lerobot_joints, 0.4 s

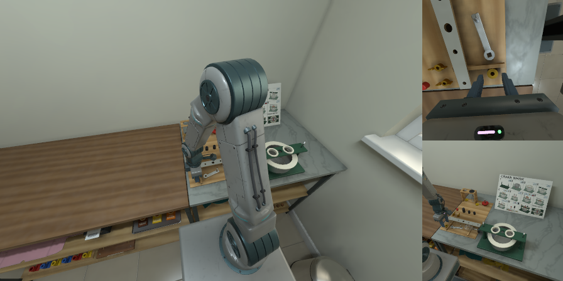R joints -10 20 10 136 -8 23 117, 385 112 49, 1 1 -100, -100 1 -1, 41. Torso joints 534. Base. Head -14 46. Camera 1 130 696, 68 -17 -72, -25 -97 0
{"j1.pos": -10.2, "j2.pos": 20.4, "j3.pos": 9.6, "j4.pos": 136.2, "j5.pos": -7.9, "j6.pos": 23.2, "j7.pos": 117.1, "grip.pos": 37, "t1.pos": 533.6, "forward.pos": 0.0, "left.pos": 0.0, "turn_left.pos": 0.0, "pan.pos": -14.2, "tilt.pos": 45.8}

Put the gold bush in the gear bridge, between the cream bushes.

{"j1.pos": -11.9, "j2.pos": 23.8, "j3.pos": 7.8, "j4.pos": 136.3, "j5.pos": -9.3, "j6.pos": 20.2, "j7.pos": 118.3, "grip.pos": 37, "t1.pos": 533.6, "forward.pos": 0.1, "left.pos": 0.0, "turn_left.pos": 0.0, "pan.pos": -14.2, "tilt.pos": 45.7}
